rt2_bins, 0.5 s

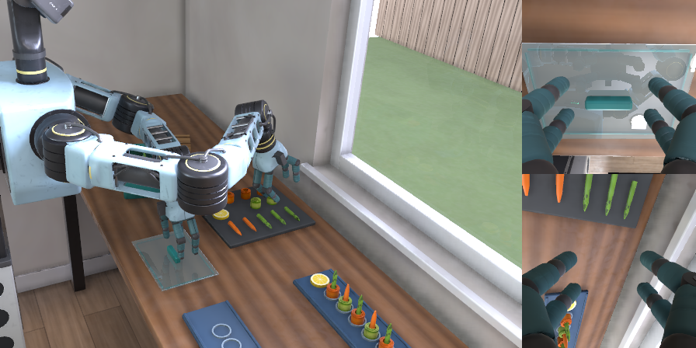R 573 -218 172, 42 2 -91, 87 26 41, 60, tips 19 -38 131, 19 38 131, -19 38 131, -19 -38 131. L 320 -181 51, 6 0 -100, 2 -100 0, 75, tips 19 46 131, 19 -46 131, -19 -46 131, -19 46 131. Base. Camera -103 -1266 856, 45 76 -47, 88 -48 6

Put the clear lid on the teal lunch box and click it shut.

0 128 128 128 128 128 128 119 128 128 128 128 128 128 128 128 128 128 128 128 128 129 111 130 129 128 159 128 120 127 128 138 127 128 139 127 128 117 127 128 128 128
